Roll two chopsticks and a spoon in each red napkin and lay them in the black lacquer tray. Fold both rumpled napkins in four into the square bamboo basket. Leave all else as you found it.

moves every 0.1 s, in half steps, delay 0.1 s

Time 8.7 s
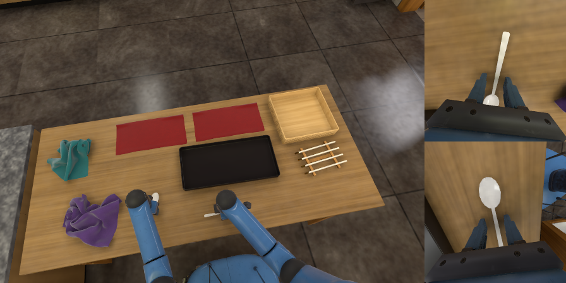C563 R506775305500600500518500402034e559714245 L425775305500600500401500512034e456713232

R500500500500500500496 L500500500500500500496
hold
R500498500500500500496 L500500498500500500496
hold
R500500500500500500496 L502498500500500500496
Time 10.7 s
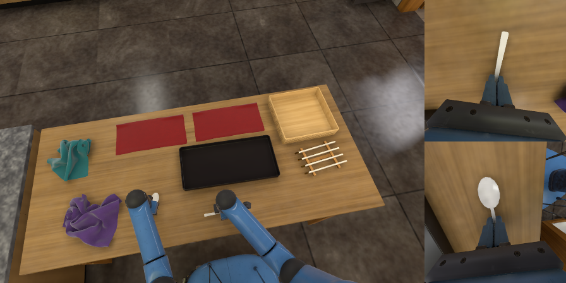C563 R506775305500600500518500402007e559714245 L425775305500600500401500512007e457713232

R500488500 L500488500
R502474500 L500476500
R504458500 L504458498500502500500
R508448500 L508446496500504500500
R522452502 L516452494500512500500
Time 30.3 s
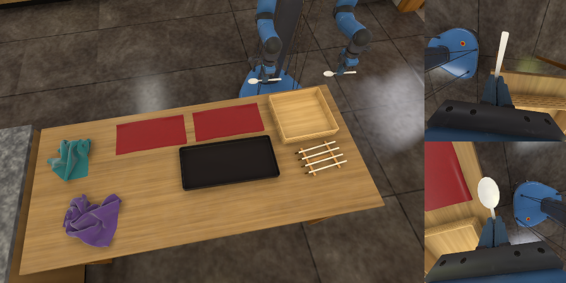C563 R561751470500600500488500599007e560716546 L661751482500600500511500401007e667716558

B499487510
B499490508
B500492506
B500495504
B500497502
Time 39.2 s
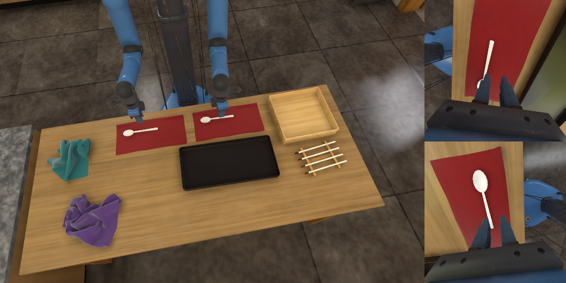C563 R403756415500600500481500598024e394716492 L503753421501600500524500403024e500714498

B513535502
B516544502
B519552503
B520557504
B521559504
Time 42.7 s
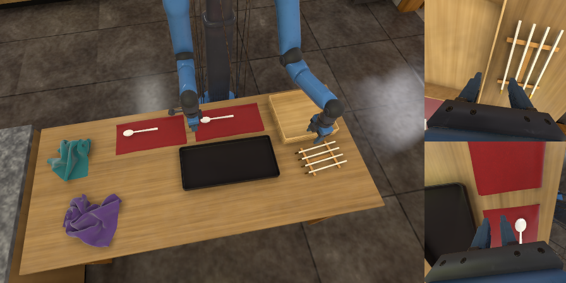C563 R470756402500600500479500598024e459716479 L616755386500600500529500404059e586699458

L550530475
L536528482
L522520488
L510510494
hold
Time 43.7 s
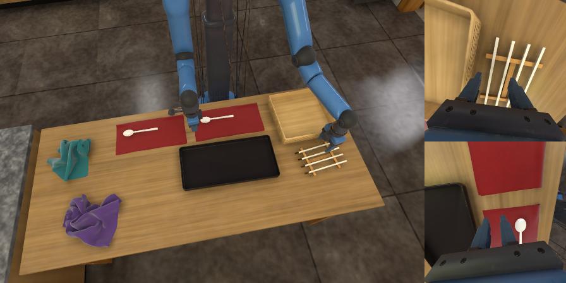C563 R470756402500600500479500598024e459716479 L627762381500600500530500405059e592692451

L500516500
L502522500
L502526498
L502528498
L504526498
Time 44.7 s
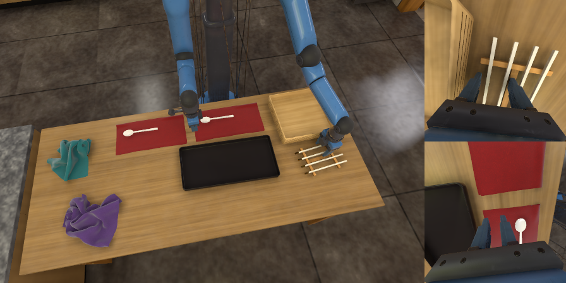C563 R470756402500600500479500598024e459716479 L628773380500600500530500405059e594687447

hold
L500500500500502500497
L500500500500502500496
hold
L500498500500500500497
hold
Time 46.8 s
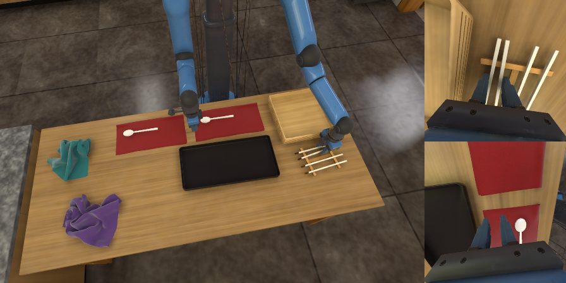C563 R470756402500600500479500598024e459716479 L628773380500600500530500405031e594686447

hold
L500498500500500500497
hold
L500500500500500500497
hold
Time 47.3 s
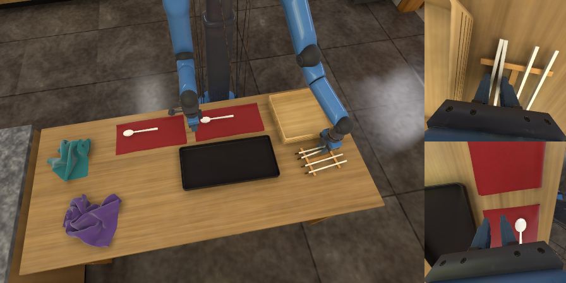C563 R470756402500600500479500598024e459716479 L628773380500600500530500405022e594686447

L500498500498500500497
hold
L498500502500500500497
hold
L500500500500500500497
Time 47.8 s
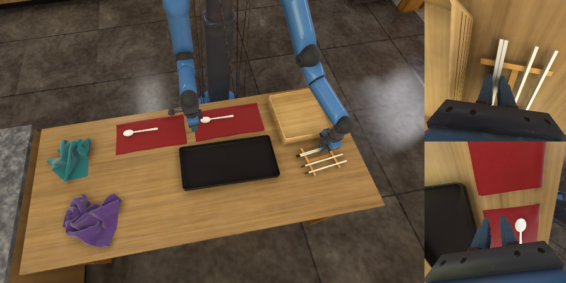C563 R470756403500600500479500598024e459716479 L628773380500600500530500405016e594687447

hold
hold
hold
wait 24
L500492500500500500497
L500482500
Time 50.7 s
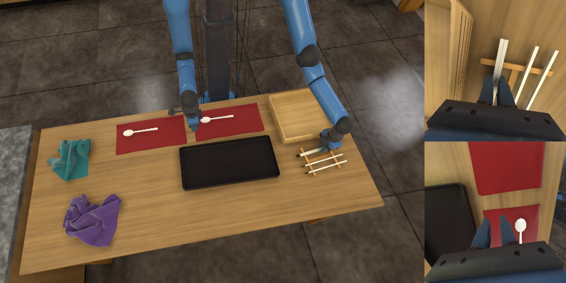C563 R470756402500600500479500598024e459716479 L628773380500600500530500405014e594687447

L500468500
L500454500
L498448502
L492450504502500500497
L476458508502502500500
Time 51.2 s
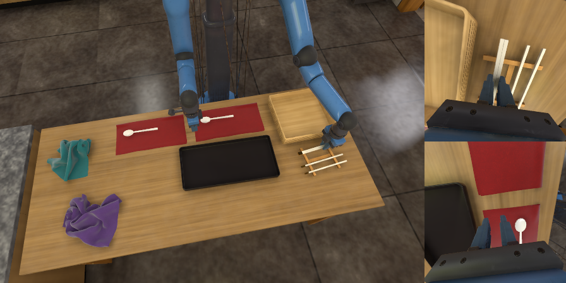C563 R470756402500600500479500598024e459716479 L628762380500600500530500405013e592692451

L458468514
L436478519500502500500
L422484525500502500500
L416488529500504500500
L416492531
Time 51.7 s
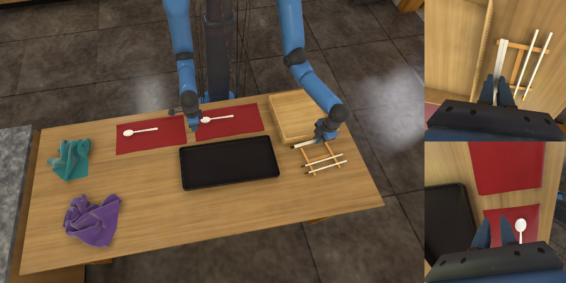C563 R470756402500600500479500598024e459716479 L614755384500600500529500404013e584700458

L416496535502502500500
L418500539502502500500
L420502541500504502500
L422504543500504502500
L422504545
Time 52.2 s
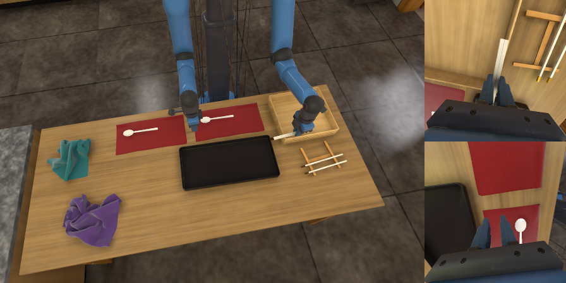C563 R470756402500600500479500598024e459716479 L589754395501600500525499403013e571710474

L422504545502502500500
L422504543502504500500
L422504543500504502500
L422504543
L422506545500502502500
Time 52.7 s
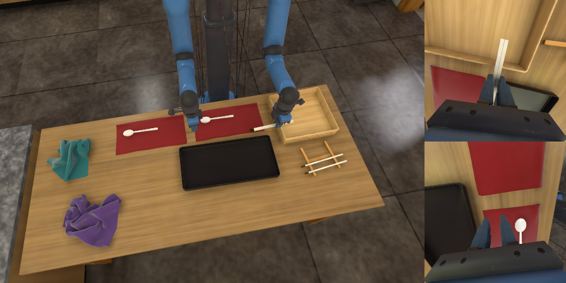C563 R470756402500600500479500598024e459716479 L568755407501600500523500403013e564714486

L422504545500504500500
L422504545
L422504543502502502500
L424506543502504502500
L426508543
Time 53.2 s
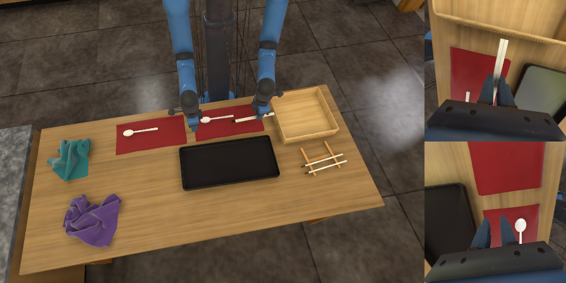C563 R470756403500600500479500598024e459716479 L546756419501600500520500402013e561716496

L432512543
L442520541500502502500
L454532542
L462536538
L468536536
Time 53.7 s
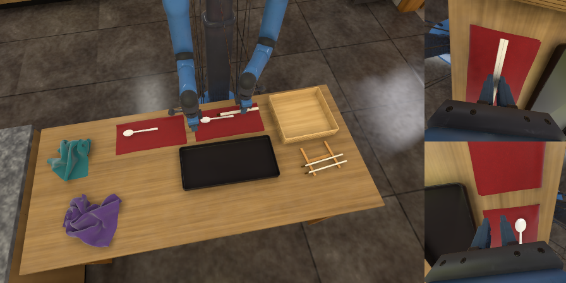C563 R470756403500600500479500598024e459716479 L530762431501600500518500402013e562716503

L478528528
L486518518
L494508508500500500500
L498502502
hold
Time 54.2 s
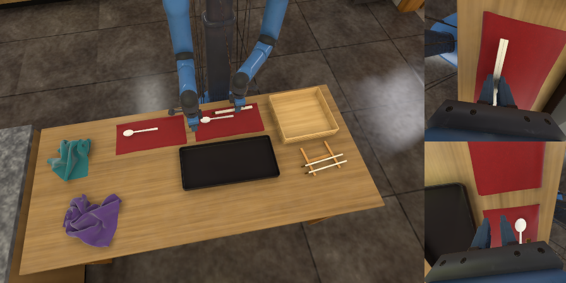C563 R470756403500600500479500598024e459716479 L525768436501600500518500402013e563716506

hold
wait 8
L500502500
L500508500
L502514500
L504518500
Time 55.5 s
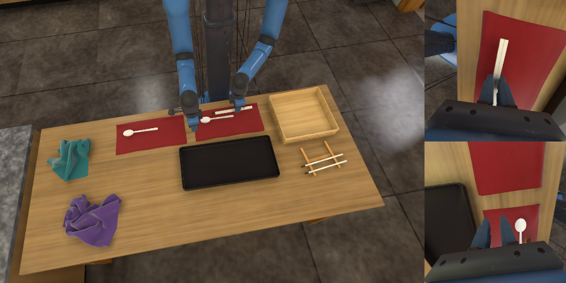C563 R470756403500600500479500598024e459716479 L525769436500600500518500402013e563716506

L502520500500500502500
L502520502
L502514502
L502508500
hold
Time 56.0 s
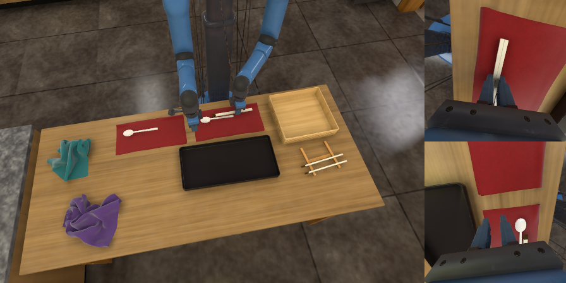C563 R470756402500600500479500598024e459716479 L526774436500600500518500402013e563716506

hold
hold
hold
L500500500500500500508
hold
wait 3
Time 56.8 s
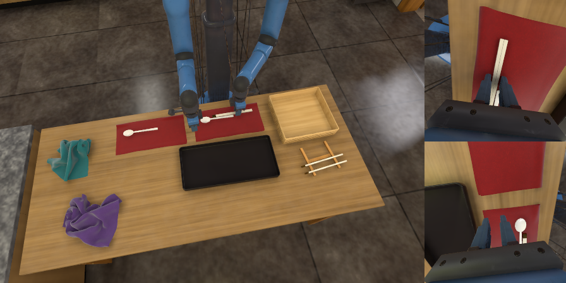C563 R470756402500600500479500598024e459716479 L526774436500600500518500402021e563716506

hold
R500502510500500500504 L500496500
R500506522 L500490502
R498512538500502500500 L500482502
R497518552500504500500 L500476502
R497522558 L508476506
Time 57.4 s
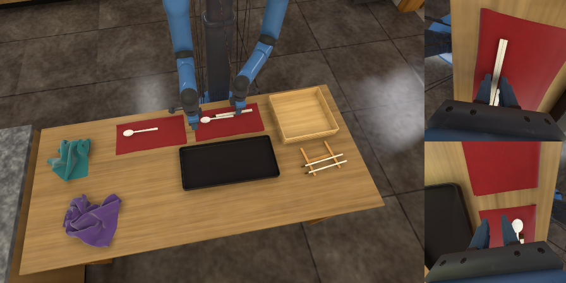C563 R470758408500600500480500598028e458716487 L526772436500600500518500402021e564716506

R497522560500502500500 L518480514
R497522558 L532490524
R499522556 L544498530
R501522554 L552504537
R501522554 L554504541
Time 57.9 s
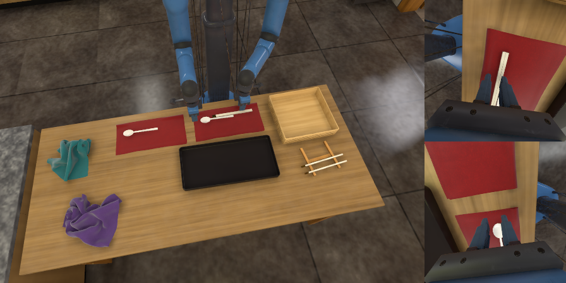C563 R469764424500600500481500598028e455715504 L534768442499600500518500402021e568716516

R499520550 L552504539
R500520548 L548504534
R500514536 L536504526
R500508522 L522502516
R500504510 L510500508
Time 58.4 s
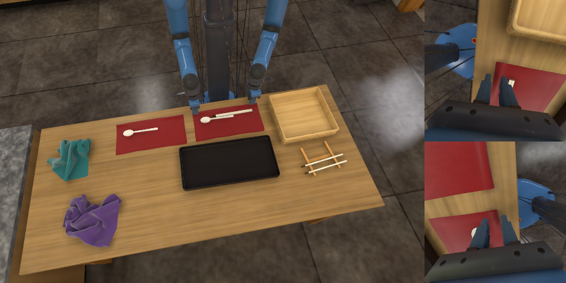C563 R469769436500600500481500598028e452712515 L546770451499600500518501402021e570714527

hold
hold
hold
L500500500
R500502500 L502502500500500500507
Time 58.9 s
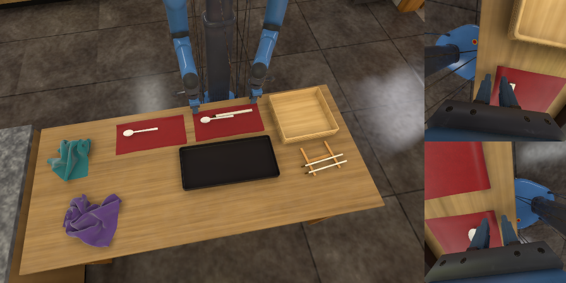C563 R469770437500600500481500598028e452712515 L547770451500600500518500402021e570714528

R500504500 L502504500
R500506498 L500506500
R500510498 L500510498
R500514498 L502514498
R500516498 L502516500
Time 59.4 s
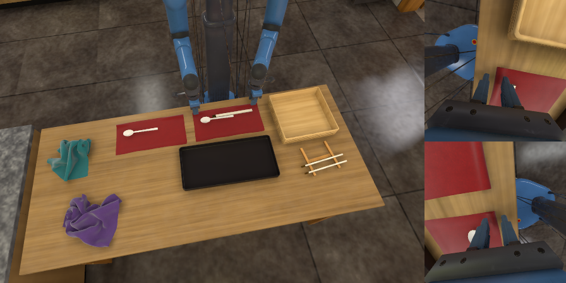C563 R469772437500600500481500598028e452712515 L547772451500600500518500402028e570714528

R500516498 L502516500
R500514498 L502514500
R500512500 L502512498
R500508500498502500500 L502508498
R500504500 L500504500
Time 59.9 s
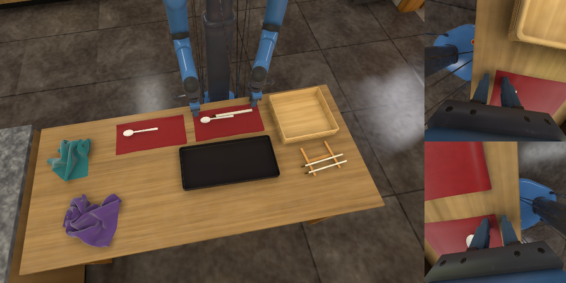C563 R469775436500600500481500598028e452712514 L547775451500600500518500402028e570714527

R500502500500500500500
L500504500500500500500
hold
hold
R500502500502500500497 L500504500500500500497
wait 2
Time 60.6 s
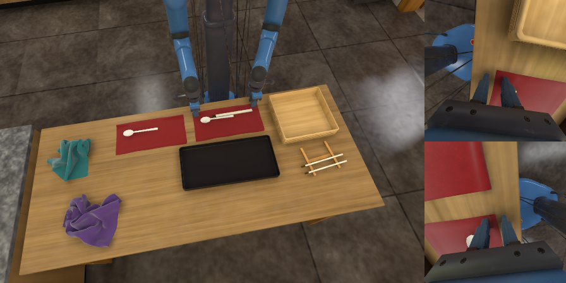C563 R469775436500600500482500598028e452712514 L547775451500600499519499402028e570714528

R500502500500500500497
L500504502502500500497
R500502502500500500497
L500504502502500500497
R500502502502500500497
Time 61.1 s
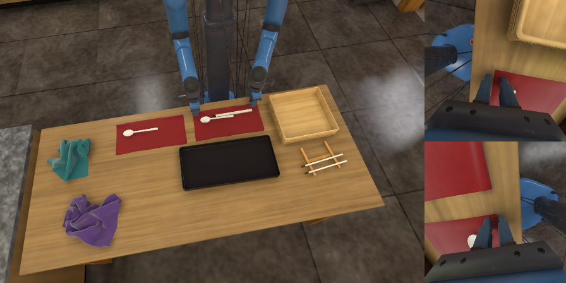C563 R469776436500600499482501598019e452712514 L547775451500600499519499402019e570714527

L500504502500500500497
R500502502502500500497
L502504504502500500497
R500502502500498500497
L500504502502500502497
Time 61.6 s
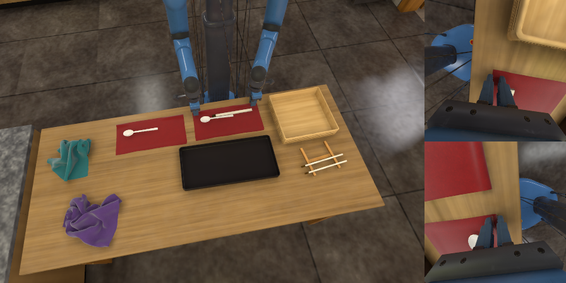C563 R469775436500600500482500598010e452712514 L547775451501600499519499402014e570714528

R500502500500500500497
L500504502502500500497
R500502500502500500497
L500504502500500500497
R500502500500500500500
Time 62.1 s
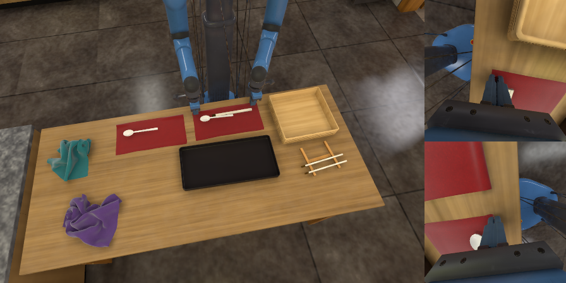C563 R469775436500600500482500598002e452712514 L547775451500600500519499402000e570714528

hold
hold
R500502500500500500508
hold
hold
hold
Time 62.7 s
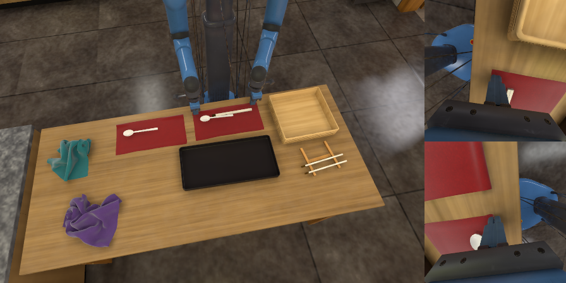C563 R469775436500600499482501598002e452712514 L547775451500600499519499402000e570714528

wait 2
L500500502
L500494502
L502490502
L500488500
hold
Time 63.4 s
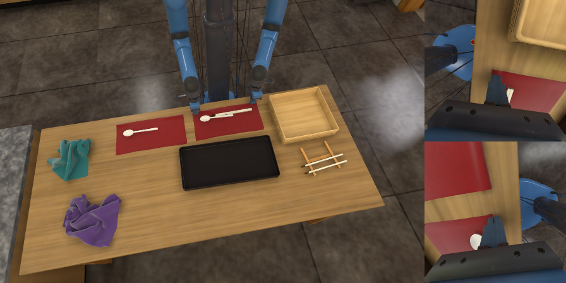C563 R469775436500600499482501598002e452712514 L548774451500600499519499402000e570714528

hold
hold
L500500500500500500530
L500498502496500500500
L500498504494500498500
L500498504492500498500
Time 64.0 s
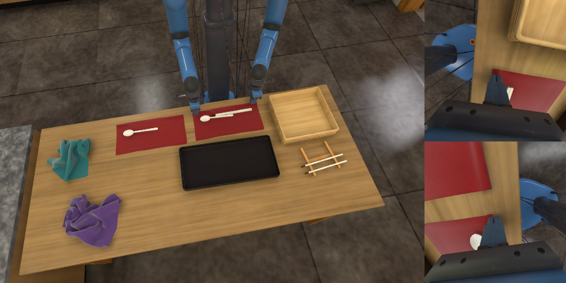C563 R469775436500600499482501598002e452712514 L547773451501600497519497402015e571713529

L500500502492500498500
L500500502
L500500502498500500500
hold
hold
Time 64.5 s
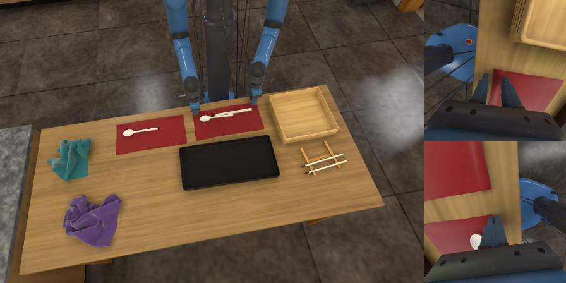C563 R469775436500600499482501598002e452712514 L547773452502600493519493402030e572713532

hold
L498502500
L498504500
L500508500
L500512500
L498512500
hold
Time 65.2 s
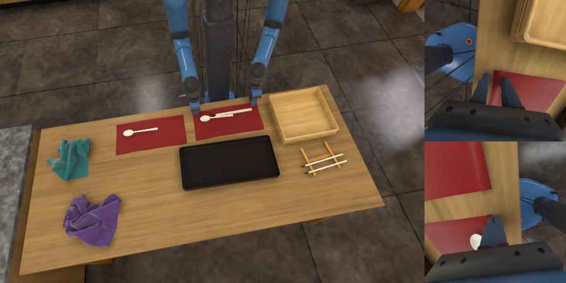C563 R469775436500600499482501598002e452712514 L547775452502600493519493402030e572713532

L500504498
hold
hold
L500504498500500500497
hold
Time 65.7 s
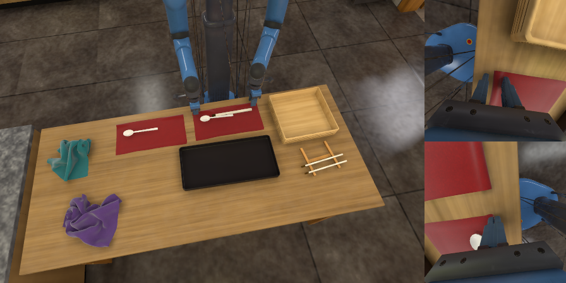C563 R469775436500600499482501598002e452712514 L547775452501600494519493402030e572713531

hold
hold
L500504498498500500496
hold
L500504496498500500497
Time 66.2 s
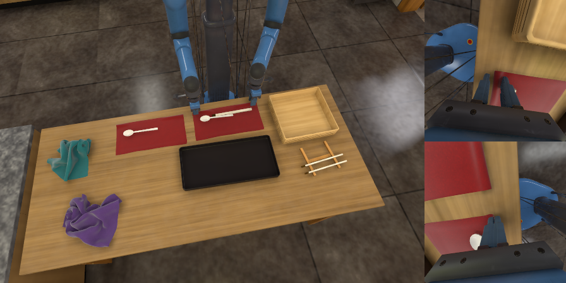C563 R469775436500600499482501598002e452712514 L547775453501600494518494402026e572713531

hold
L500504496498500500497
hold
L500504496498498500497
hold
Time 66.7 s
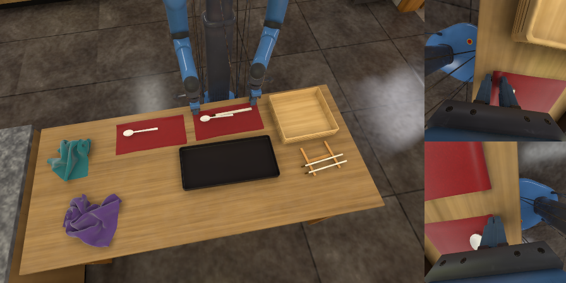C563 R469775436500600499482501598002e452712514 L547775452501600493519493402018e572713531

L500504498500500500497
hold
L500504498500500500497
hold
L500504500500500500497
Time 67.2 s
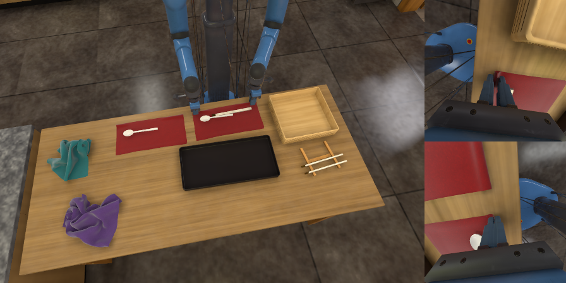C563 R469775436500600499482501598002e452712514 L547775452501600494519493402013e572713531

hold
L500504500500500500497
hold
L500504500500500500497
R500502500502500500504
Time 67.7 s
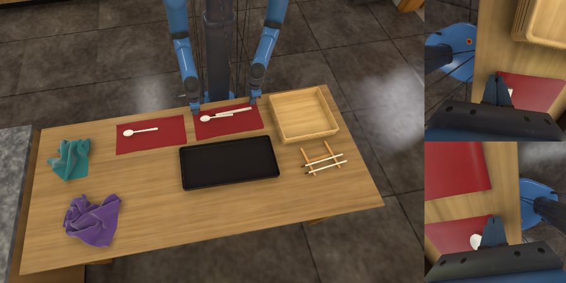C563 R469775436500600499482501598002e452712514 L547775452501600493519493402002e572713531

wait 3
L502504500500500500504
hold
hold
R500500500 L500500498
R500496498 L502498496502500500500
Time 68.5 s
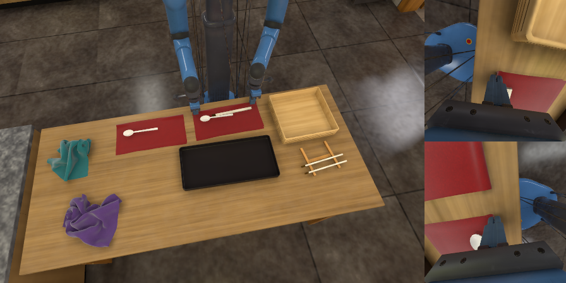C563 R469775436500600500482500598002e452712514 L547775452502600493519493402002e572713532

R500490494 L502492494
R500486492 L502484494504500502500
R500484490 L502482492
R502484488 L502484490504500500500
R502486486 L504486488504500500500
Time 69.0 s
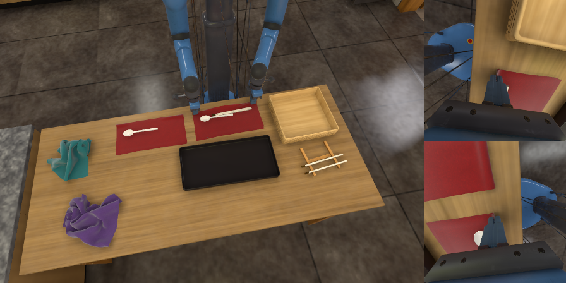C563 R469772434500600500482500598002e453713513 L548772450501600495519495402002e571713530

R502488484 L504488484504500500500
R502490482 L504492482504500500500
R504494480 L504494482504500500500
R502496480 L504494482
R502496480 L504496480502500500500
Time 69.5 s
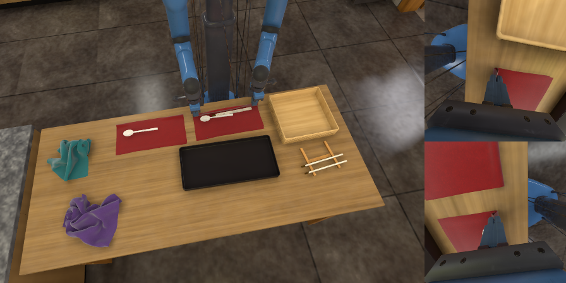C563 R470770429500600500482500598002e454714507 L549769445500600499519499402002e568715523

R504498480 L504500480502500500500
R504502480 L504502482
R502506480 L502506482
R502508480 L502508482
R504508482 L504506480
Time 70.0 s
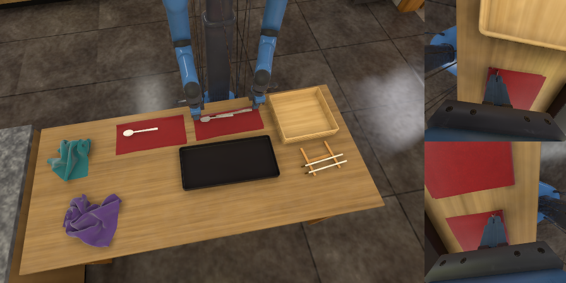C563 R471771423500600500482500598002e455715502 L550770440500600500519500402002e566716518

R504506484 L504506482
R502504488 L502504488
R500504492 L502502492
hold
hold
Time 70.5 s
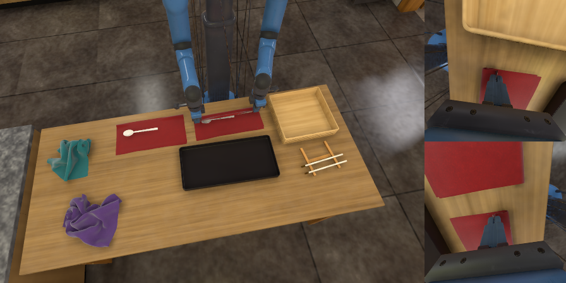C563 R472772420500600500482500598002e456716499 L550771437500600500519500402002e566716515

R500498500 L500500500
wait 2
R500502498 L500502500
hold
R500504498 L500504498
R500506496 L500506496
